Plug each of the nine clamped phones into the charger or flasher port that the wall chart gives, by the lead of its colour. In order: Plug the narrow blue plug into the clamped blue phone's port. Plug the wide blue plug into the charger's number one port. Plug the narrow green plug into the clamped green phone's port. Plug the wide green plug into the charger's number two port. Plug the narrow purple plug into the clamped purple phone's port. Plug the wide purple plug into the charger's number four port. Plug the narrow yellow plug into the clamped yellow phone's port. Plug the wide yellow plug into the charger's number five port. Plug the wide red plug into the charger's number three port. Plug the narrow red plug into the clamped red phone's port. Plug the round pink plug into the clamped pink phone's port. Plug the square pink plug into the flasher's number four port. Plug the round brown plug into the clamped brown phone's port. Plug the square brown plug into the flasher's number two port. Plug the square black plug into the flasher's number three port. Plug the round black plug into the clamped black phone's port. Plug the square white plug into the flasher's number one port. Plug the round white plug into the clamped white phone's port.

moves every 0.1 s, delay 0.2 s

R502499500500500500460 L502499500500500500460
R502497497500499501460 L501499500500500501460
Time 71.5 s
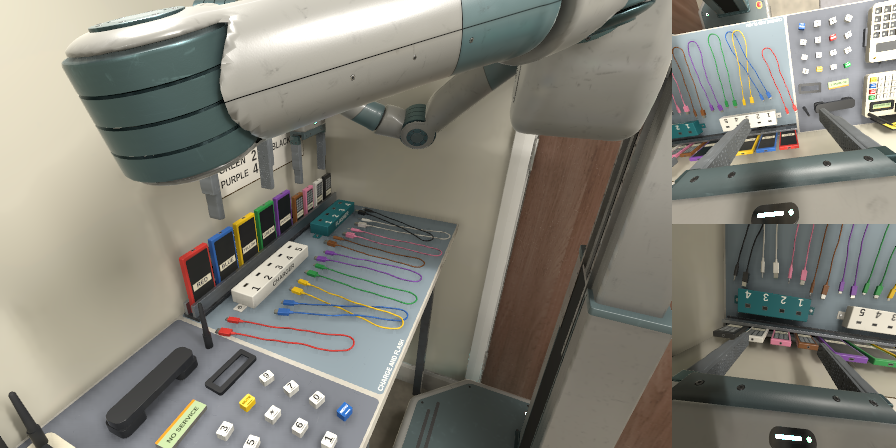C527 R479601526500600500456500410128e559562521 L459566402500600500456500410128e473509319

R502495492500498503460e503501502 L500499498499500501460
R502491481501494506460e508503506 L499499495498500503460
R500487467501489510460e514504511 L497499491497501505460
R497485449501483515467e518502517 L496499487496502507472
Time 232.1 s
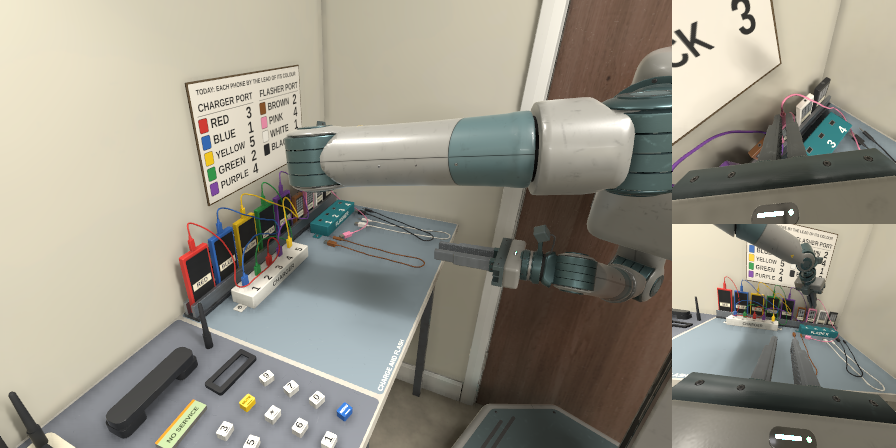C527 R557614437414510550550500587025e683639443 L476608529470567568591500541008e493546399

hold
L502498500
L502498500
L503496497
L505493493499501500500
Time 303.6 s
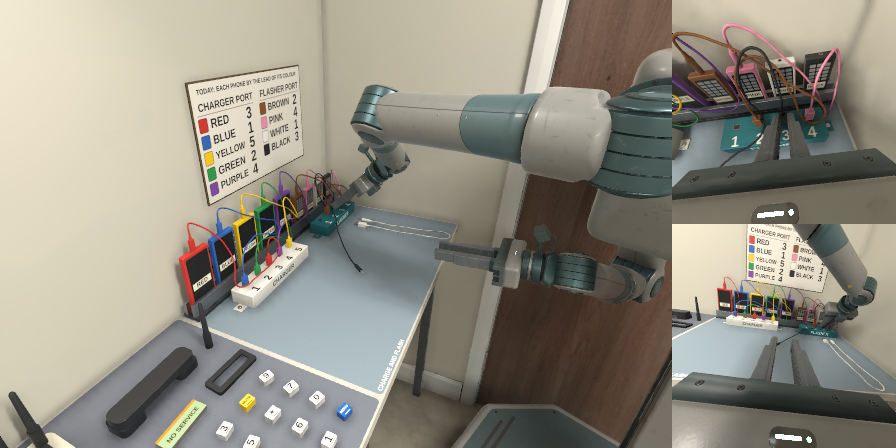C527 R557614437414510550550500587025e683640443 L497630535434568532543500590014e522538444

hold
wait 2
L504497498
L507493497
L513487493
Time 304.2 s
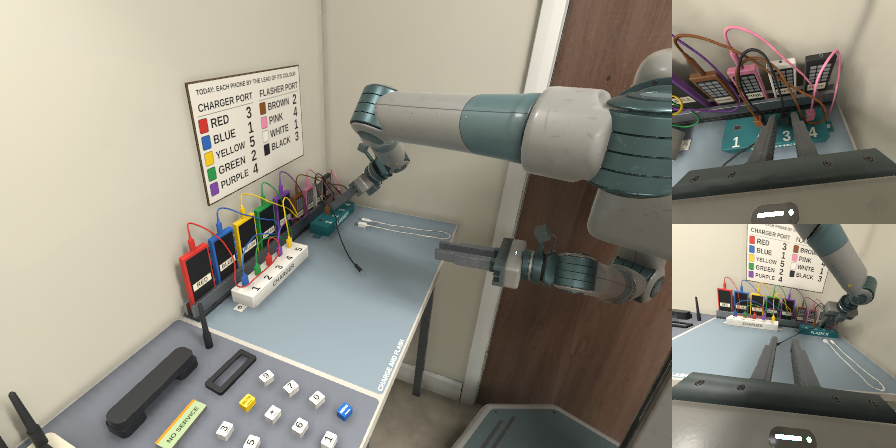C527 R557614437414510550550500587025e683639443 L496629535434569532543500590027e522538443

L519482490e499482500
L522476488
L522472488499500499500
L517465485497501495500
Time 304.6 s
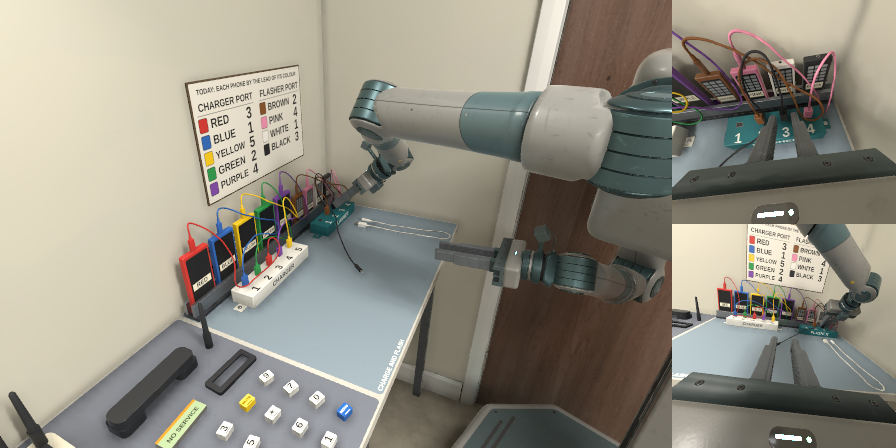C527 R557614437414510550550500587025e683639443 L500627533434568532544500590027e522535443

L513461481494503489500
L508466470488505479500
L506475460482508469500
L506485449476511461500
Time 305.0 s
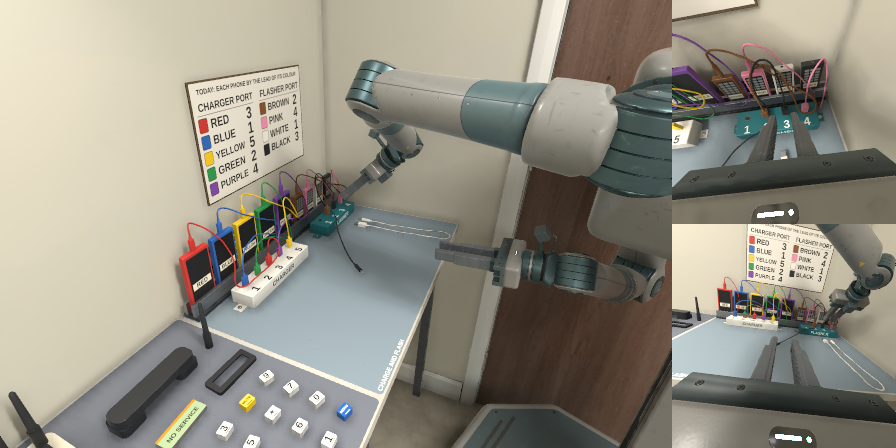C527 R557614437414510550550500587025e683639443 L506617529438572531545500590027e519526440

L506490443473513457500
L507491441472514457500
L508493440472514460500
L508493439474515465500
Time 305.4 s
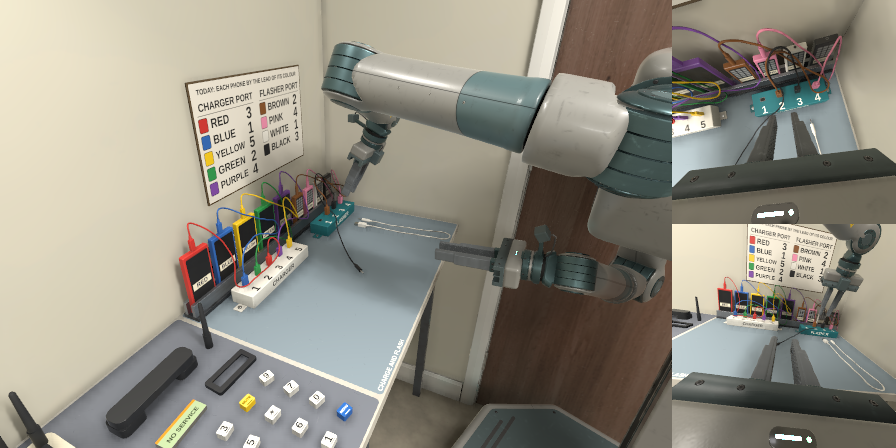C527 R557614437414510550550500587025e683639443 L507611515470594516553502585027e507519426

L508494438476515470500
L507495438480515476500
L506497438482514481500
L505500438486514487500
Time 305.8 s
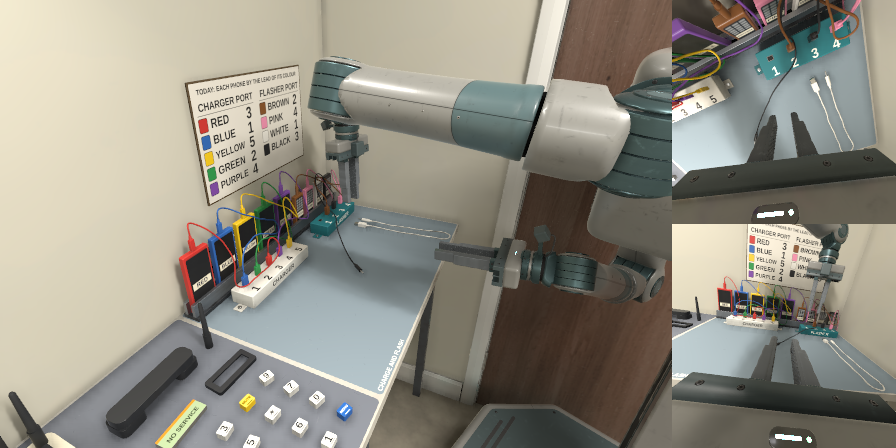C527 R557614437414510550550500587025e683639443 L509609496510599490567501575027e502524419

L505504438489514491500
L505516441492514494500e485506471
L504527446495513496500
L504538457497510498500
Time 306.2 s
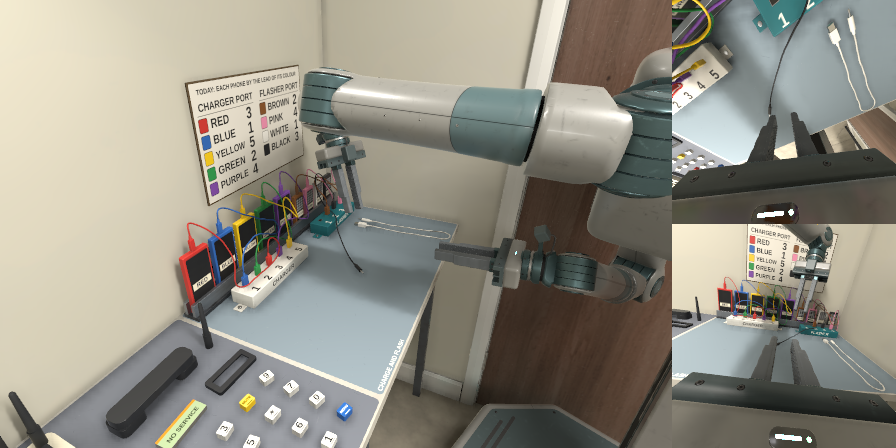C527 R557614437414510550550500587025e683639443 L511609477523593472577500563027e498527413

L503543469498507499500
L503537482
L502528491
L501515497500501500500
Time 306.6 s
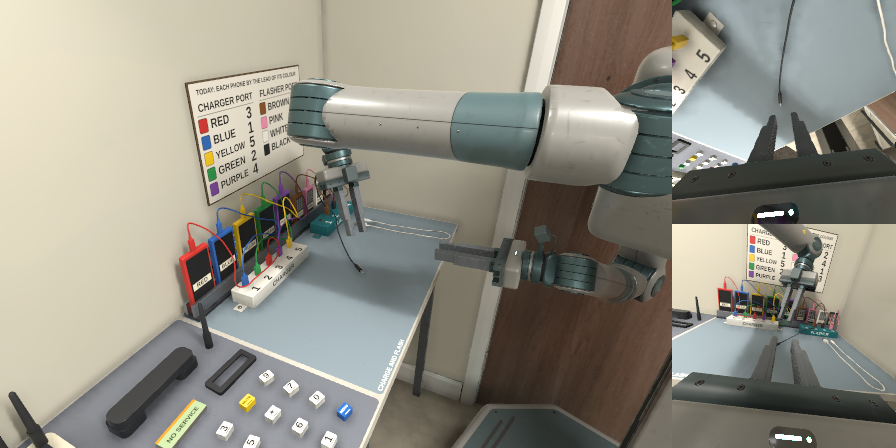C527 R557614437414510550550500587025e683639443 L512619462522591465585500553027e494531405

L501507499
hold
hold
hold
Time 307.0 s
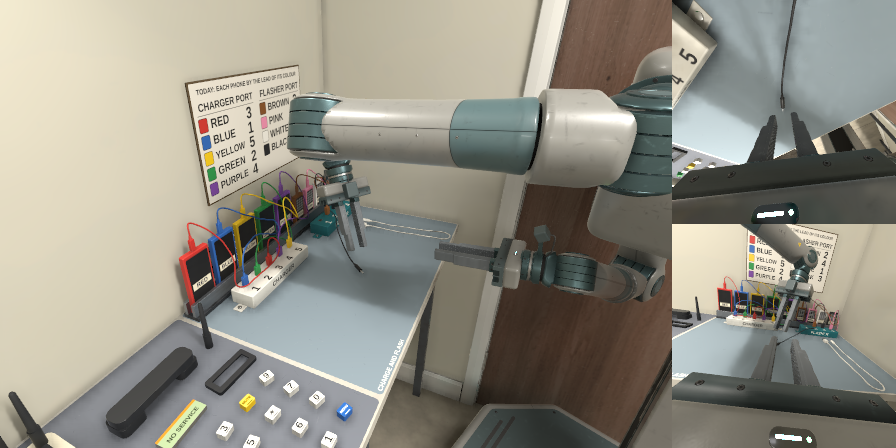C527 R557614437414510550550500587025e683639443 L512626459522591464586500552027e494535404

hold
hold
L502499500
L503499501
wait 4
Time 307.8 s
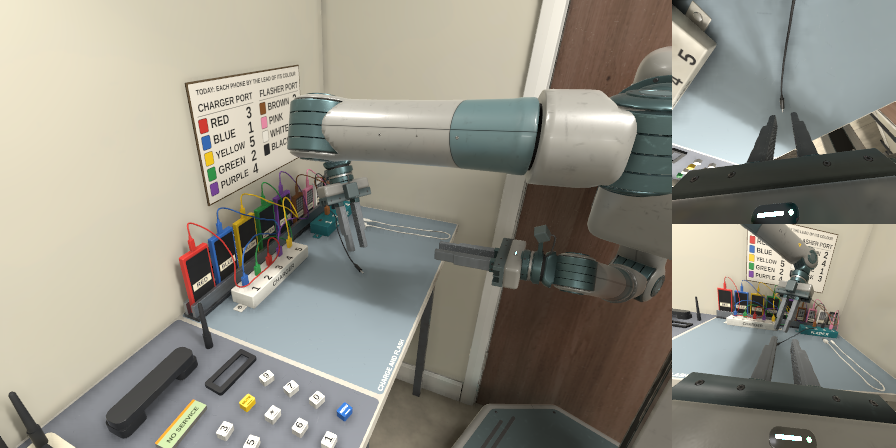C527 R557614437414510550550500587025e683639443 L512627460522591464586500552027e494535404

L501501499497501499495
L501504498494501497500
L501510497487503493500
L502515496481505490500
L503518497479506489500
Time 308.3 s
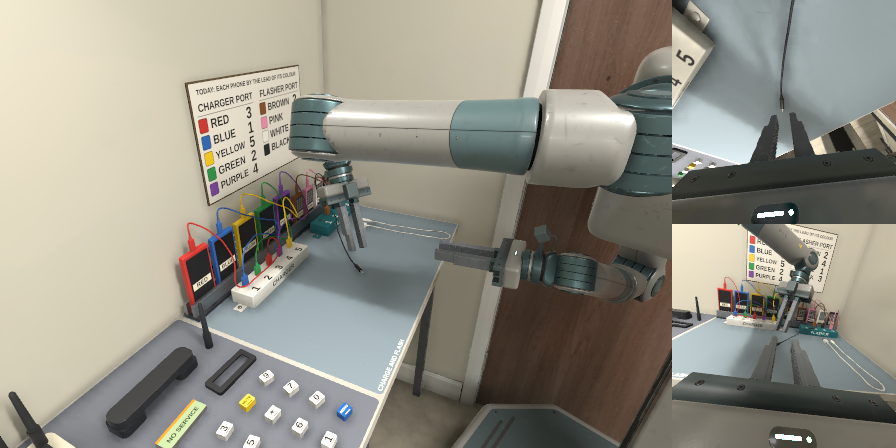C527 R557614437414510550550500587025e683639443 L512627460523590462586500551022e495536406

L503518497480505490500
L503516498485504493500
L503514498
L502513498
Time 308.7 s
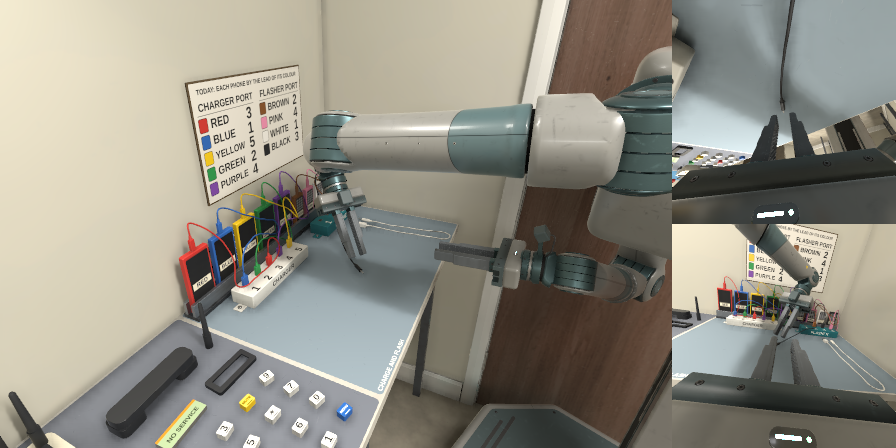C527 R557614437414510550550500587025e683639443 L512633459530577443588500547022e503546420

L501513498498501500500
L500510499
L501507500
L501504500
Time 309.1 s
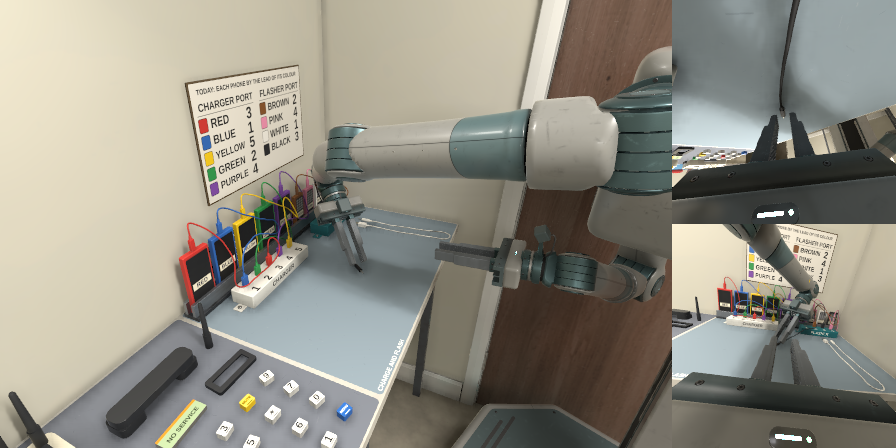C527 R557614437414510550550500587025e683639443 L513637458532571437589500545022e508553425

hold
hold
hold
hold
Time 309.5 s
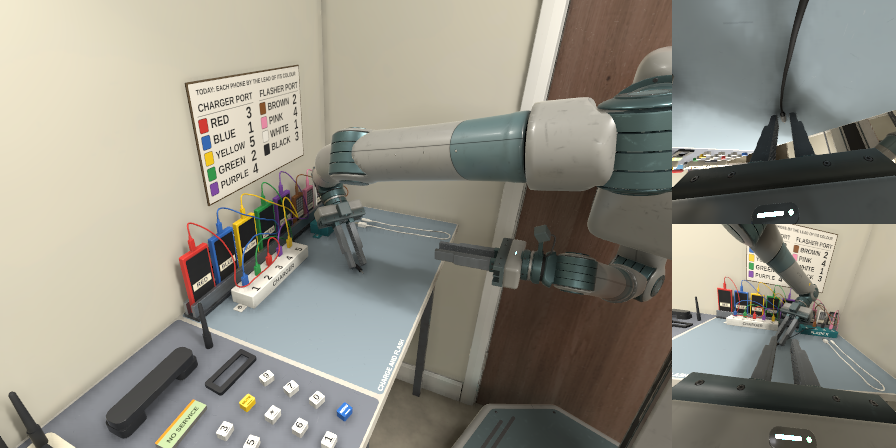C527 R557614437414510550550500587025e683639443 L513639458532570436589500545022e510555427

hold
L501499499501500500478
hold
hold
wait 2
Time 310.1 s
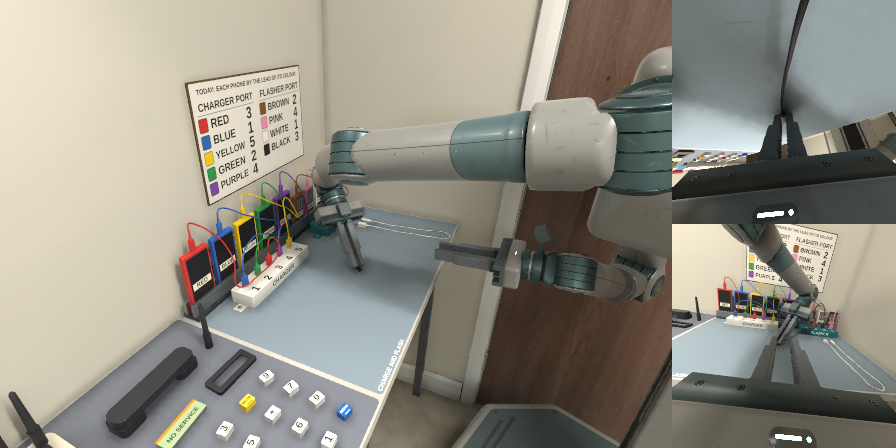C527 R557614437414510550550500587025e683639443 L513640458532571437589500545009e509555426

hold
L501496500
L501492500
L501484500
L502474499
L502465499
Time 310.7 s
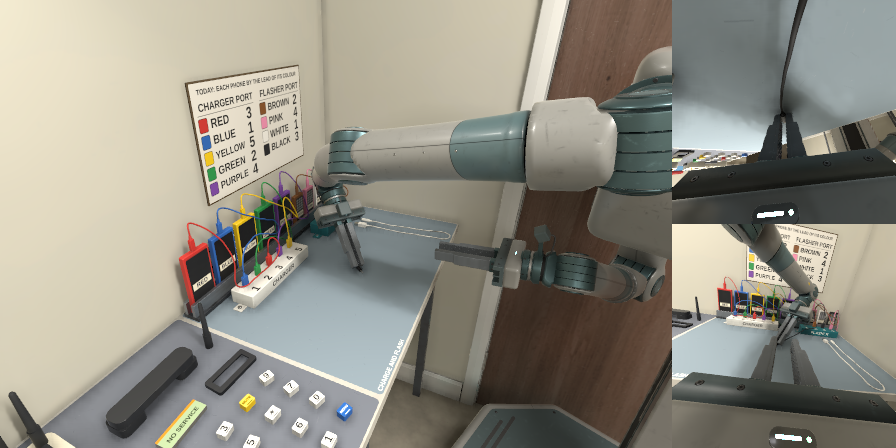C527 R557614437414510550550500587025e683639443 L513639458532571437590500545008e509554426

L501457500e491471496
L501450500e492461497
L501442500e493455499
L502435502501500501500
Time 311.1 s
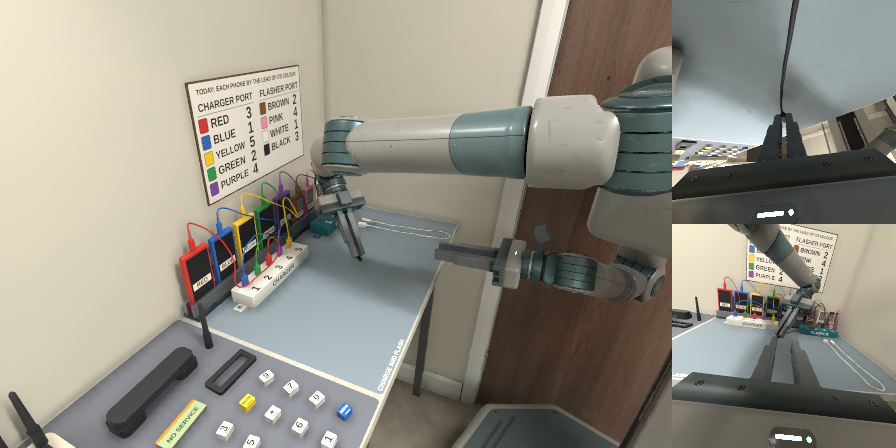C527 R557614437414510550550500587025e683639443 L513630458531571437590500544008e506548424

L503430506504500502500
L506432515511500505500e490452484
L510439528520500509500e490450479
L513452542530500514500e490451476
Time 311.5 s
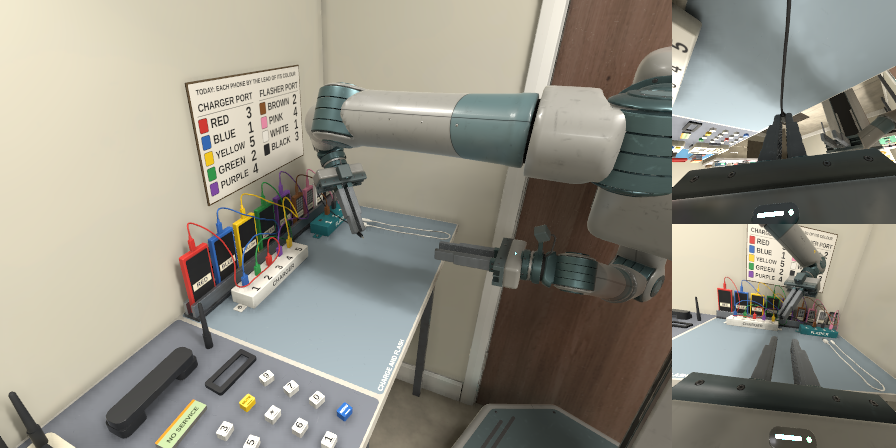C527 R557614437414510550550500587025e683639443 L513611459530572438590500544008e503532421

L515468556538500518500e491456473
L515482564543500520500
L513493569545500521500
L510498571544501520500
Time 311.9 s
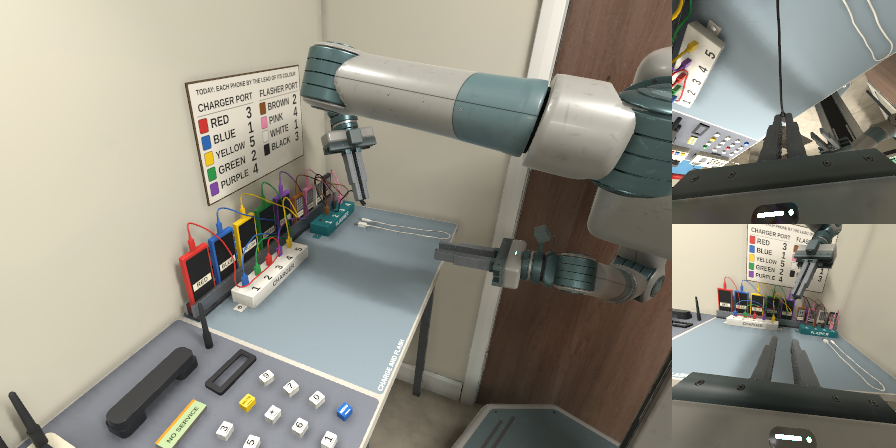C527 R557614437414510550550500587025e683639443 L516595470519590460590501544008e500516414

L505501572542501518500
L501502572539502516500
L496502571536502515500
L490502570532502514500
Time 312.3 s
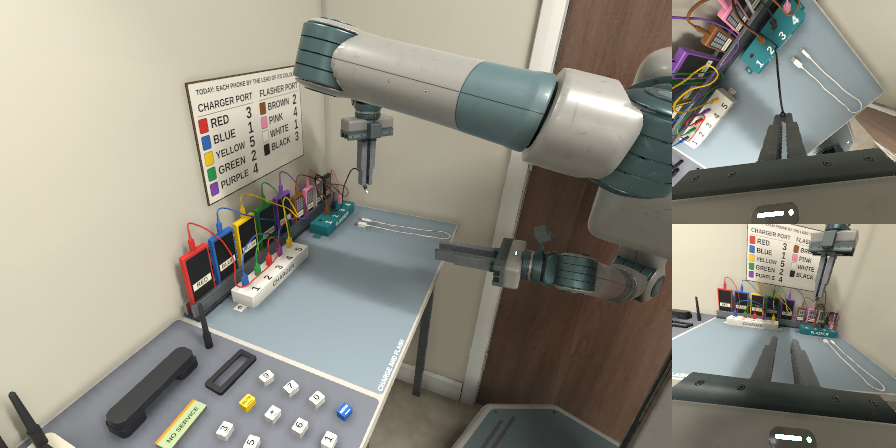C527 R557614437414510550550500587025e683639443 L518593492496600505590502544008e498510409

L484502569528501512500
L478502569524501511500e506523519
L471502568521501509500e508525522
L466502567518501508500e511523525
